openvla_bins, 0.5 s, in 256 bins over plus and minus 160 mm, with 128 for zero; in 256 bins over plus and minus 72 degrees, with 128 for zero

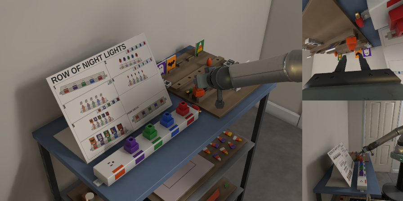R 190 -75 1306, -23 -1 97, -96 17 -23, 38. Base. Camera 1703, 0 -80 -61

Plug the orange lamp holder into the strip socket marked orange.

125 139 148 129 130 127 88 128 128 128
